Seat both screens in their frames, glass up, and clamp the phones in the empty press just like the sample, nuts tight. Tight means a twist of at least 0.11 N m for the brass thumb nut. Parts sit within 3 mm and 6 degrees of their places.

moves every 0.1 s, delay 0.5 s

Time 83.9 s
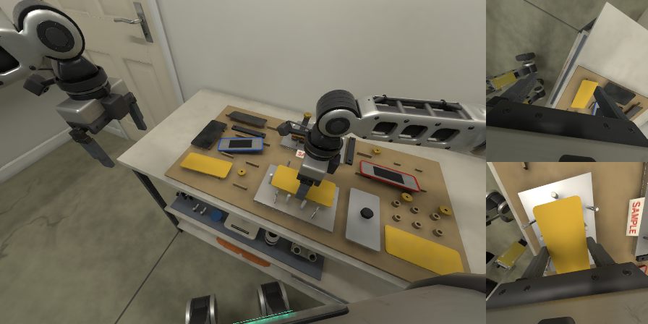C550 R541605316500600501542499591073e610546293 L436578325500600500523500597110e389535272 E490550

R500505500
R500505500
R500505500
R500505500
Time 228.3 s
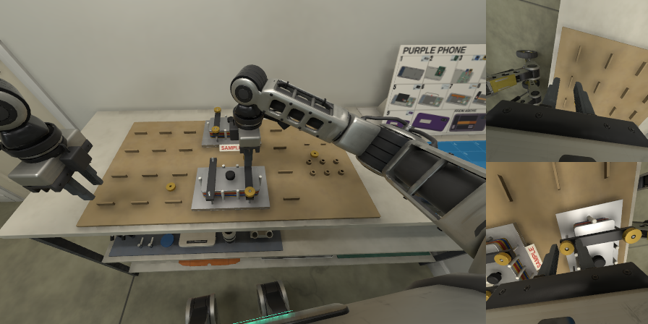C550 R506604337500600500506500400033e570566309 L419593304500600500497500600028e376540246 E490550

R500499500500445500500
R500499500500445500500
R500500500499444500500
R500500500499444500500
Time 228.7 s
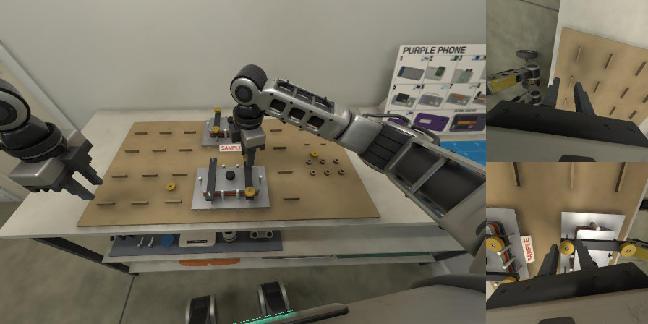C550 R506604337500600500540500408033e570564309 L419593304500600500497500600028e376540246 E490550

R500500501500445500500e503489503
R500499500500445500500
R500500500500445500500
R500500500500445500500
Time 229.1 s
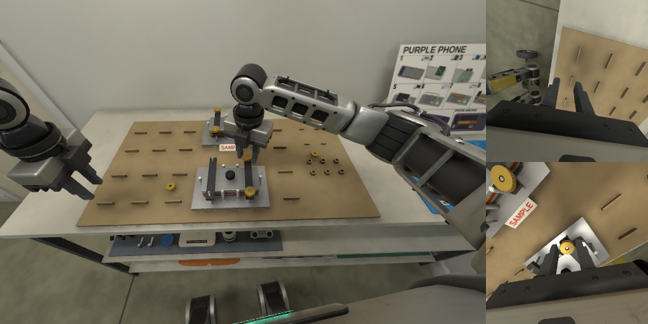C550 R506603337500600501595500469033e572559311 L419592304500600500497500600028e376540246 E490550

R500500500500445500500
R500499500500445500500
R500500500500445500500
R500500500500445500500e501491502
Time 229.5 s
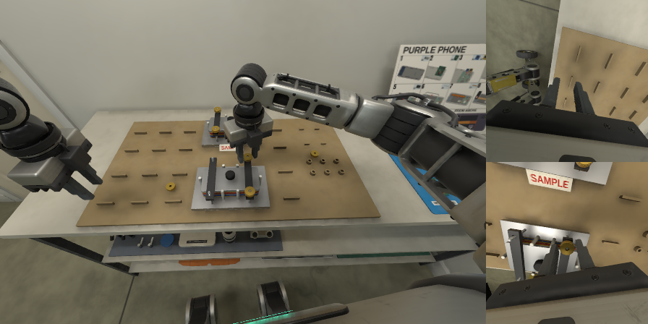C550 R506603337500600500586500551033e573555312 L419592304500600500497500600028e376540246 E490550

R500499500500445500500
R500499500500444500500
R500500500500444500500
R500500500500445500500
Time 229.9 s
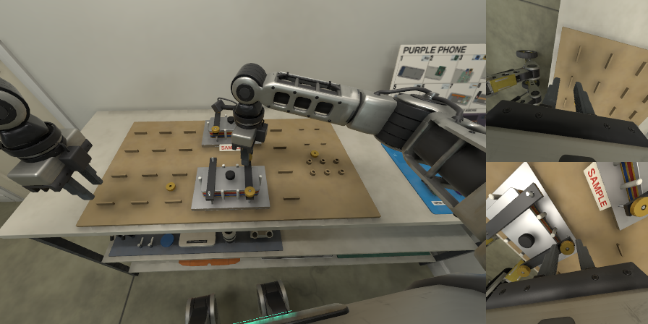C550 R505603337500600500519500598033e573553313 L419592304500600500497500600028e376540246 E490550

R500500500500445500500
R500500500500445500500e502493501
R500500500500445500500
R500499500500445500500
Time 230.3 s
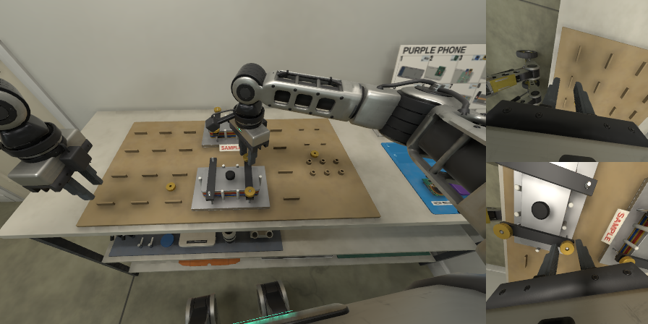C550 R506603337500600500439500579033e574550314 L419592304500600500497500600028e376540246 E490550

R500500500500445500500
R500500500500448500500
R500500500500468500500
R500500500500489500481
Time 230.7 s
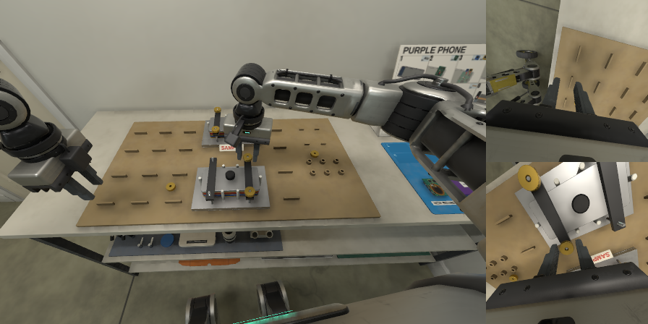C550 R506603337500600500400500507033e574547314 L419592304500600500497500600028e376540246 E490550

hold
hold
hold
hold
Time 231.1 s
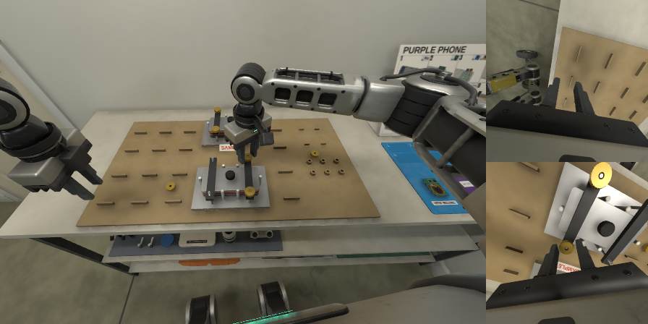C550 R506603337500600500421500439033e574546314 L419592304500600500497500600028e376540246 E490550

hold
R500500500500524500500e501498500
R500500500500547500500
R500500500500554500500
R500500500500555500500
R500500500500555500500
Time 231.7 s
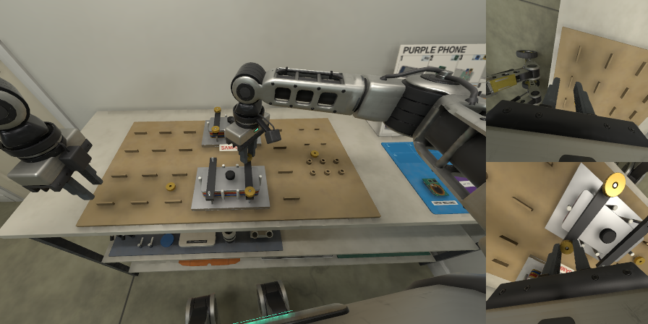C550 R506603337500600500434500425023e574546314 L419592304500600500497500600028e376540246 E490550

R499500500500555500500
R499500500500555500500e501503499
R499500500501555500500
R500500500501555500500
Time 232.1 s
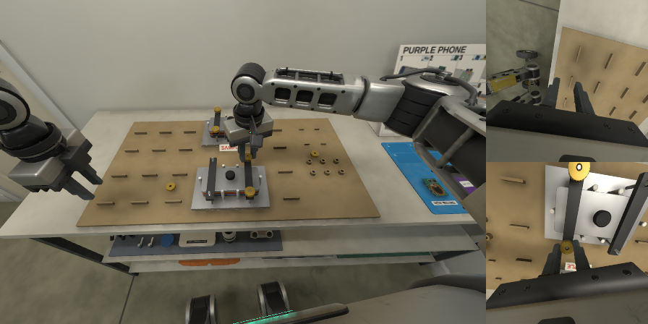C550 R506603337500600500404500472023e574546314 L419592304500600500497500600028e376540246 E490550

R499500500500555500500
R499500500500555501500
R499500500500555501500e500504499
R499500500500555500500
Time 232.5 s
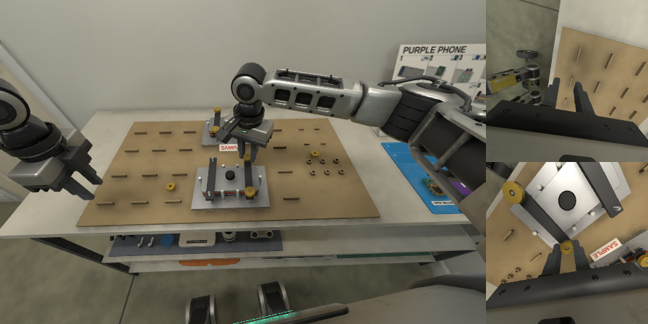C550 R506603337500600500410500544023e574549314 L419592304500600500497500600028e376540246 E490550

R499500500500555500500
R499500500500555500500
R499500500500555500500
R499500500501555500500e500505498
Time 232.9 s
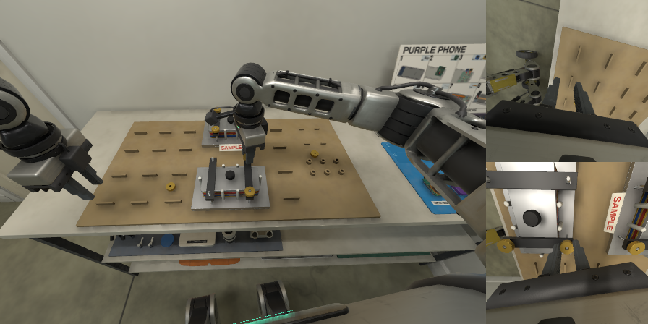C550 R506603337501600500473500596023e573552313 L419592304500600500497500600028e376540246 E490550

R499500500501555500500
R499500500500555500500
R499500500500555500500
R500500500501555500500
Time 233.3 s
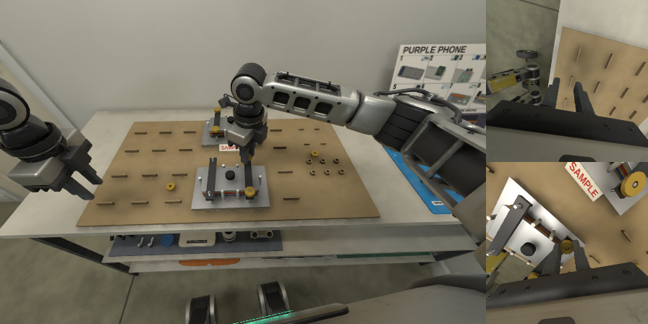C550 R506603337501600500562500578023e573554313 L419592304500600500497500600028e376540246 E490550

R500500500501556500500e499507498
R500500500500556500500
R500500500500555500500
R500500500500555500500
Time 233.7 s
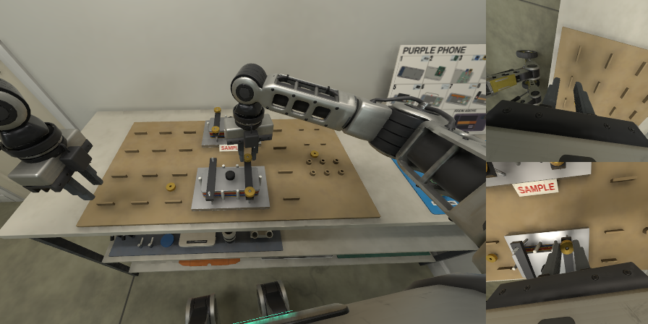C550 R506603337500600500600500506023e572557312 L419593304500600500497500600028e376540246 E490550

R500500500500551500500e497507497
R500500500500531500500
R500500500500511500514
R500500500500502500510
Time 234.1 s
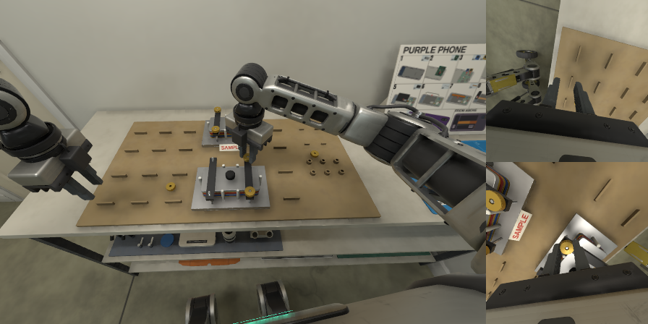C550 R506603337500600500577500437023e571561311 L419592304500600500497500600028e376540246 E490550

hold
hold
R500500500500496500500
R500500500500476500500
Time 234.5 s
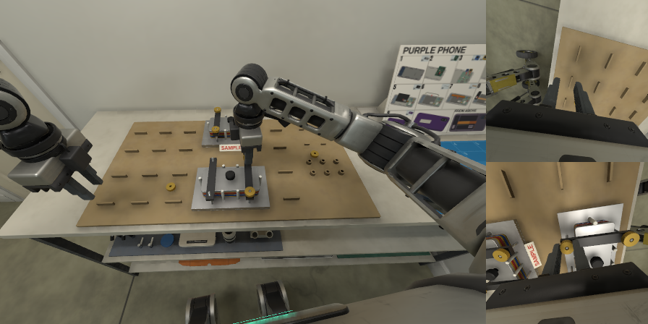C550 R506603337500600500510500400023e570564309 L419592304500600500497500600028e376540246 E490550

R500500500500456500500
R500500500500447500500
R500500500500445500500
R500500500500444500500e504489504
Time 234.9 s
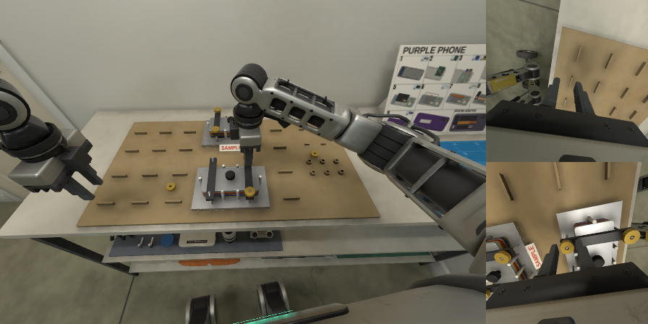C550 R506603337500600500508500400033e570564309 L419593304500600500497500600028e376540246 E490550

R500500500500444500500
R500500500500445500500
R500500500500445500500
R500499500499445500500
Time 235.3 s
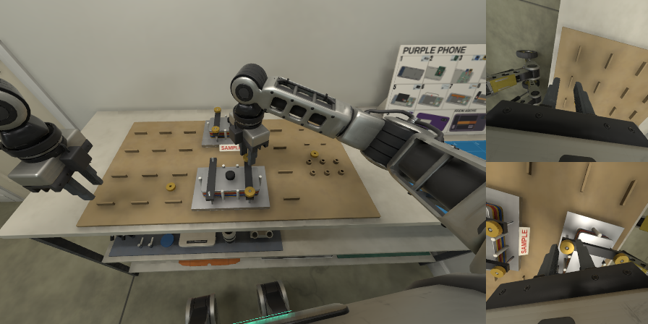C550 R506603337501600500559500420033e571562310 L419593304500600500497500600028e376540246 E490550

R500500500499445500500e502489503
R500500500500445500500
R500500500500445500500
R500500500500445500500
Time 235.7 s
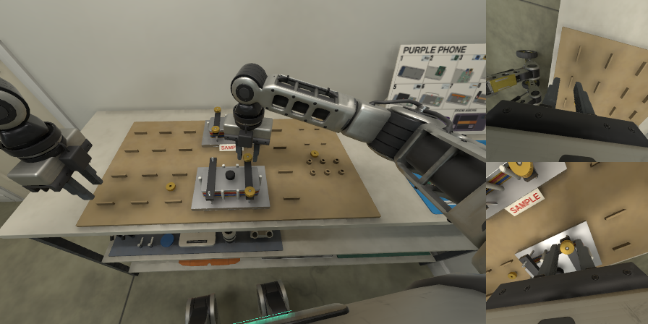C550 R506603337500600500600500492033e572558312 L419592304500600500497500600028e376540246 E490550

R500500500500445500500
R500500500500445500500
R500500500500445500500
R500500500500444500500
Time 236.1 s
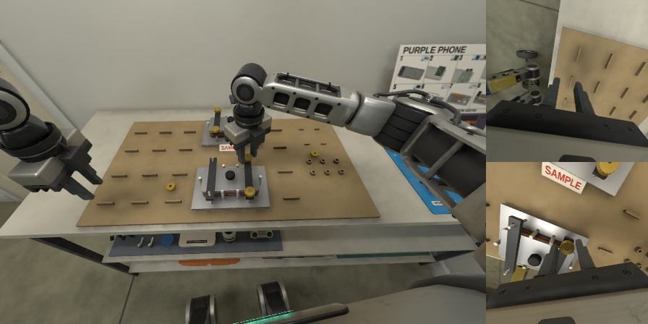C550 R506603337500600500572500569033e573554313 L419592304500600500497500600028e376540246 E490550

R500500500500444500500e501491502
R500500500500445500500
R500500500500445500500
R500500500500445500500
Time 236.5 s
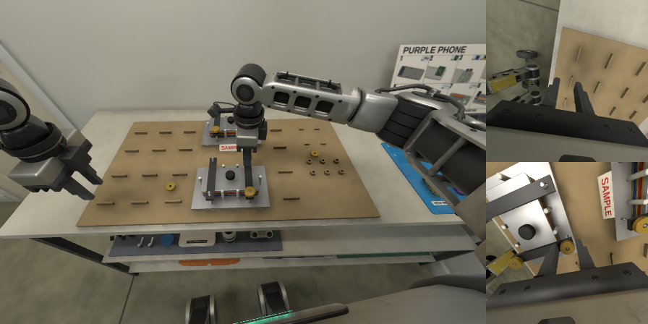C550 R506603337500600500497500600033e573552313 L419592304500600500497500600028e376540246 E490550

R500499501500445500500
R500500500500445500500
R500500500500445500500e501493501
R500500500500445500500
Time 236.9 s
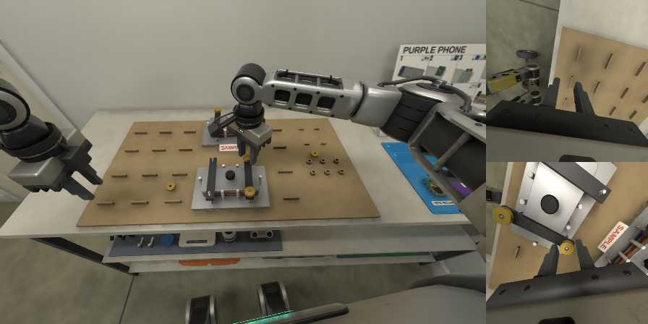C550 R506603337500600500423500564033e574549314 L419592304500600500497500600028e376540246 E490550

R500500500500448500500
R500500500500468500500
R500500500500489500481
hold
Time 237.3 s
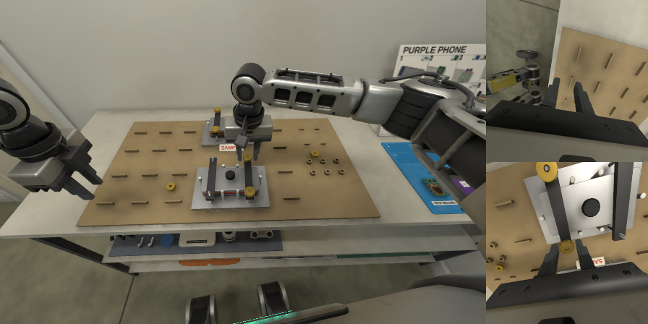C550 R506603337500600500400500495033e574547314 L419592304500600500497500600028e376540246 E490550

hold
hold
hold
hold
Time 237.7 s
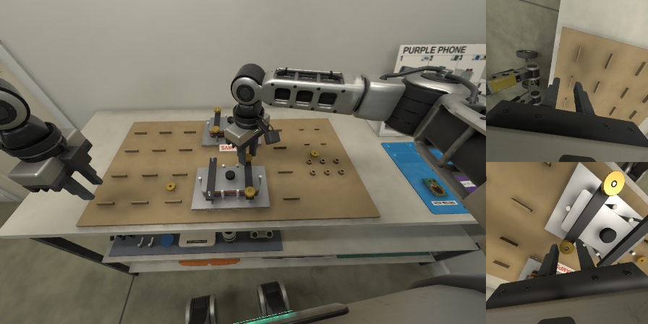C550 R506603337500600500434500425033e574545315 L419592304500600500497500600028e376540246 E490550

R500500500500524500500
R500500500500547500500
R500500500500554501500e499502500
R500500500500555501500
R500500499500555500500
R500500499500555500500
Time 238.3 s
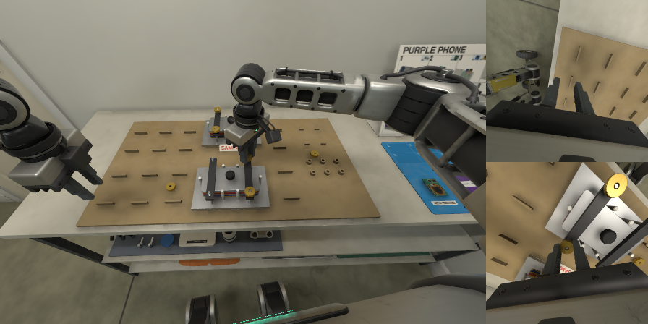C550 R506603337500600500435500424023e574545315 L419592304500600500497500600028e376540246 E490550

R499500499500556500500
R499500500500556500500
R499500500500555500500e501503499
R499500500500555500500
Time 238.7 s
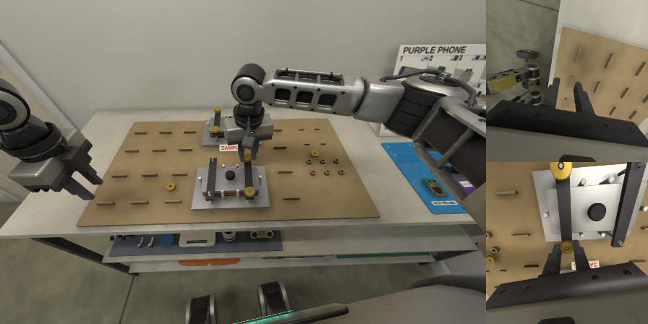C550 R506603337500600500400500491023e574547314 L419592304500600500497500600028e376540246 E490550

R499500500500555500500
R499500500500555500500
R499501500500555500500
R499501500500555500500e500504499
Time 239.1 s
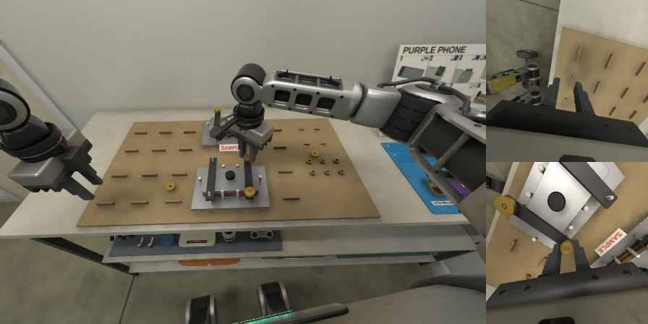C550 R506603337500600500427500569023e574550314 L419592304500600500497500600028e376540246 E490550

R499501500501555500500
R499501500501555500500
R499501500500556500500
R499501500500556500500
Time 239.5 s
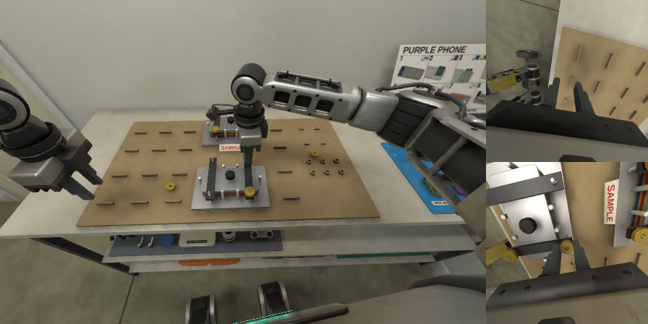C550 R506603337500600500503500600023e573552313 L419592304500600500497500600028e376540246 E490550

R499501500500555500500
R499501500500555500500e499506498
R499501500501555500500
R500501500501555500500
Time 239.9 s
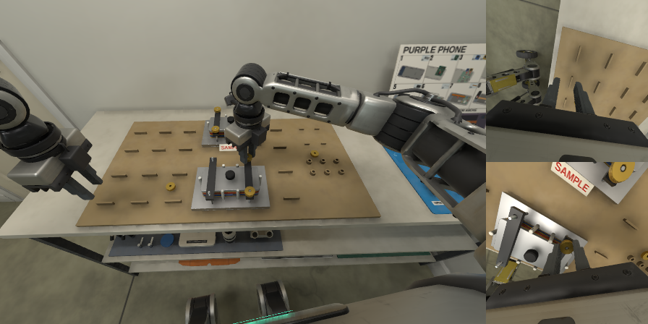C550 R506603337500600500576500564023e573554313 L419592304500600500497500600028e376540246 E490550

R500501500500555500500
R500501500500555500500
R500501500500556500500e497508497
R500501500500552500500
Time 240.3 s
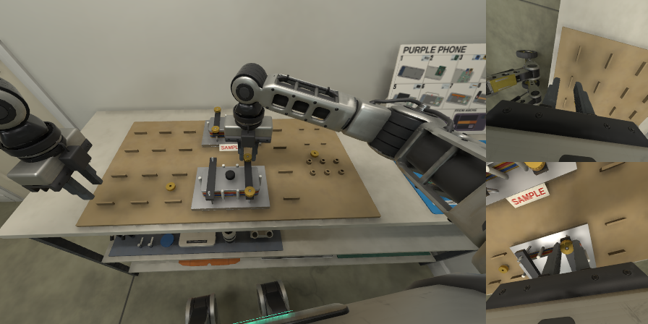C550 R506603337500600500599500485023e572558312 L419592304500600500497500600028e376540246 E490550

R500501500500532500500
hold
hold
hold
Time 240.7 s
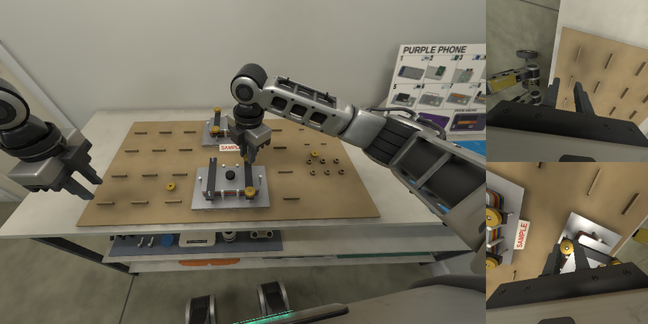C550 R506603337500600500555500416023e571562310 L419592304500600500497500600028e376540246 E490550

R500501500500500500514
R500501500500500500510
hold
hold
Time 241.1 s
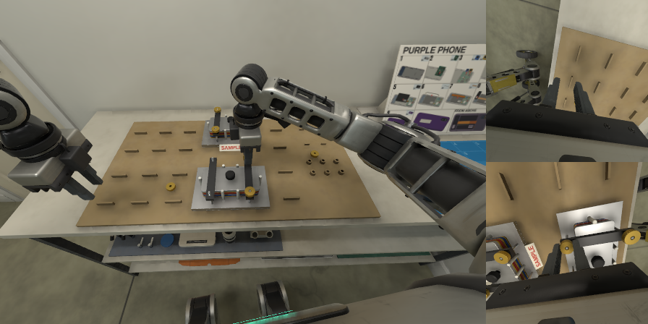C550 R506603337500600500508500400023e570564309 L419592304500600500497500600028e376540246 E490550

hold
hold
R500492500 L504501504500495500506
R501483500500499500500 L510502508500487500500
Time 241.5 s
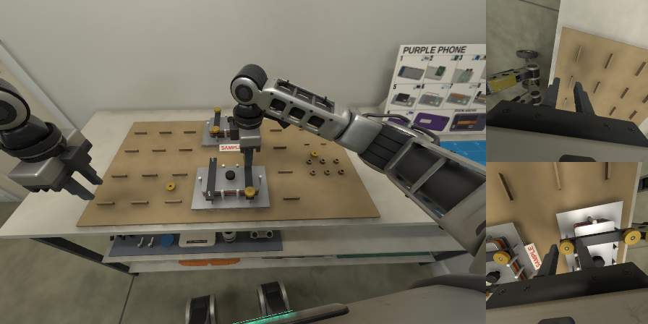C550 R506604337500600500508500400033e570564309 L419592304500600500497500600028e376540246 E490550

R505477502500493500500e504484506 L519504515500477500500
R511475505500485500500e513474507 L526505521500468500500
R517484507500472500500e522470505 L531506524500462500500
R522496508500460500500e522479501 L533506526500459500500
R524502509500456500500e522490496 L533507527500458500500
R525503510500455500500 L533506526501459500500
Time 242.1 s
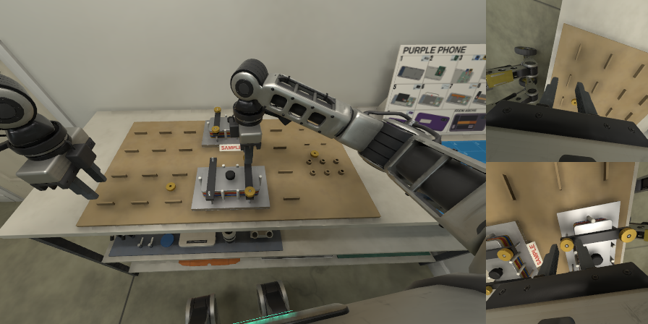C550 R506600337500600500509500400033e570563310 L421593306500600500488500599034e377540249 E490550

R526503510499455500500 L531506524501462500500
R526504509499455500500 L527505522500466500500
R526504510500454500500 L519504516500475500500
R526504510500454500500 L512502509501484500500
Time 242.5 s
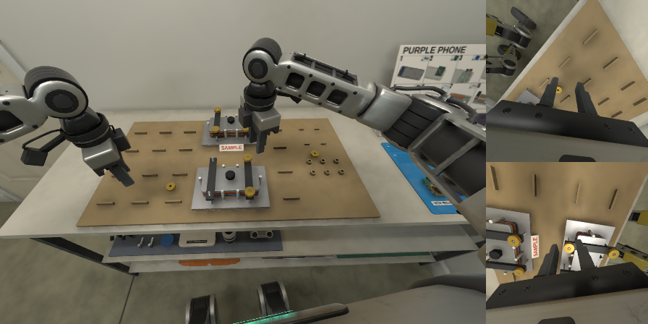C550 R513593340500600500548500412033e578552312 L434595316500600500438500578034e385544264 E490550

R526503510500455500500 L507501505501491500500
R526503510500455500500e516493493 L504501503500496499500
R526503510500455500500e515492493
R526503510501455499500
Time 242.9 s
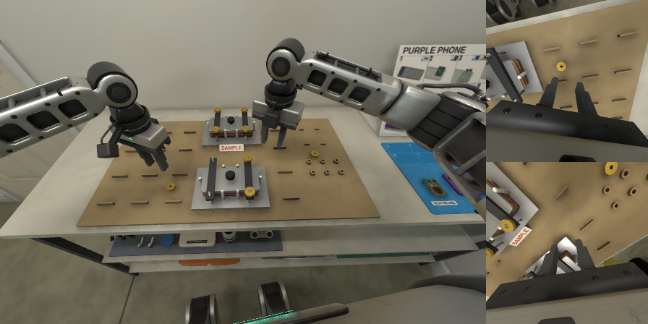C550 R524595344500600500593500462033e586550309 L448598327500600499405500531034e396547277 E490550

R526503510501455500500
R526504509500455500500
R525504509500456500500
R523503509500459499500
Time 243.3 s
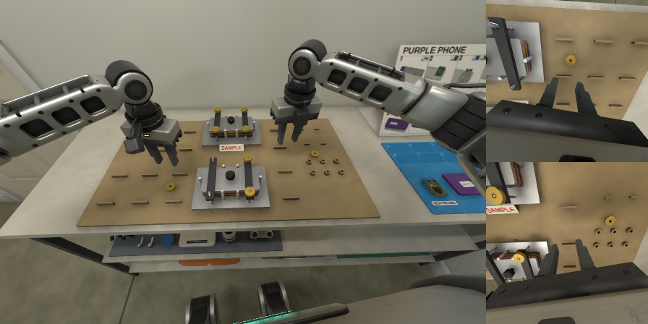C550 R536596348500600500595500530033e594548306 L452599330500600500401500515034e400548280 E490550

R517502507500470499500
R511501504500481500500
R505501502500491500500
hold
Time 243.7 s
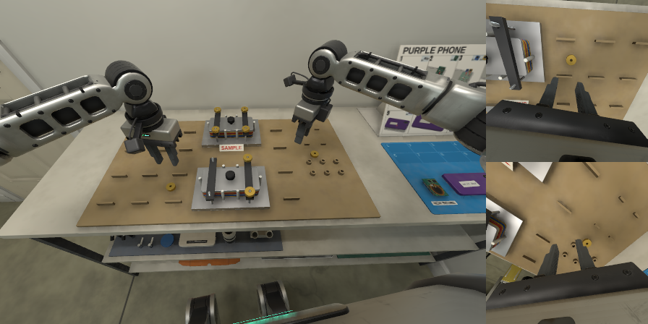C550 R546598352500600500562500579033e599547303 L452599330500600500401500515034e400549280 E490550

hold
hold
L499504497
L498510492
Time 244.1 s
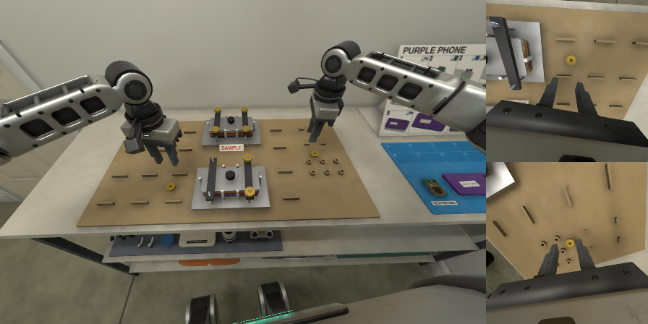C550 R555599356500600500511500599033e602546301 L452599330500600500401500515034e400549280 E490550

R500500499500499500500 L496519486501499500500
L496528482
R500500500 L496532486e494511490
L498532493e499510495
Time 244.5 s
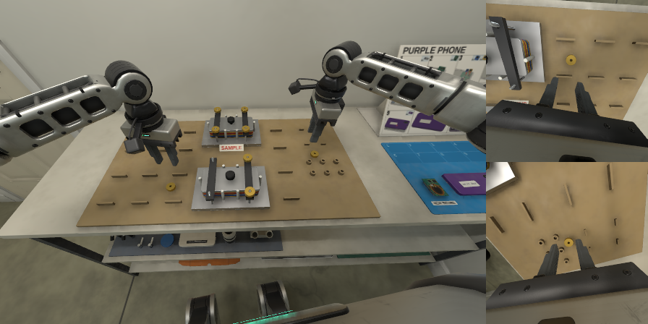C550 R556599356500600500509500600033e602546301 L452599330500600500401500515034e400549280 E490550

L499525498
L500516500
L501509500
L500505500
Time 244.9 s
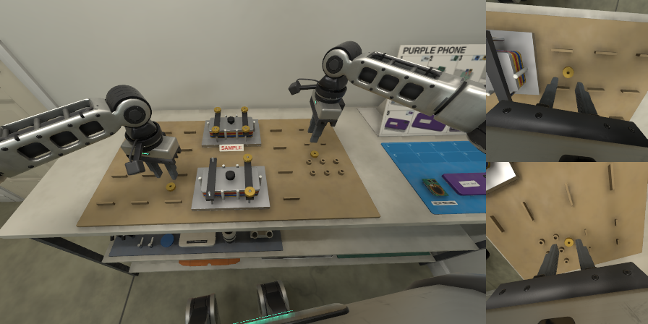C550 R556599356500600500508500600033e602546301 L450609324500600501401500514034e397553276 E490550

L500503500
hold
L500500500
L500499500500500500466
